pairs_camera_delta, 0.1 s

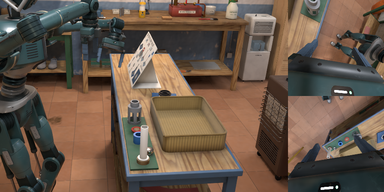R -232 -185 1553, -4 91 41, 22 -39 89, 110. L -183 -175 1877, -20 98 -3, -90 -20 -39, 110. Base. Camera 899, 4 -91 -41

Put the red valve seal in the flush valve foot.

R: position x=+0 y=+0 z=+0 rotation rx=+0.1 ry=+0.0 rz=+0.0 | L: position x=-1 y=+26 z=-27 rotation rx=+6.5 ry=-8.1 rz=+0.3
